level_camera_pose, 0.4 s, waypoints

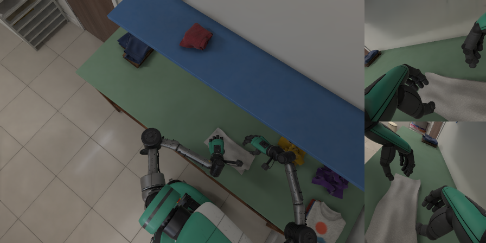R 352 1129 168, -21 98 -6, -55 -7 84, 40, tips 15 20 124, 21 74 125, 4 74 125, -13 75 122, -28 76 109. L 205 1138 179, 21 97 11, 3 11 -99, 40, tips 15 -19 124, 21 -74 125, 4 -74 125, -12 -75 122, -28 -76 109. Base. Camera 1219, 0 96 27, 100 0 0
R588782292479598494445493584040t500500500i500500500m500500500r500500500l500500500 L551785295521597511503511401040t500500500i500500500m500500500r500500500l500500500 B500500500

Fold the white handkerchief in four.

R582784301484598487422496562040 L558790288516598515547506412040
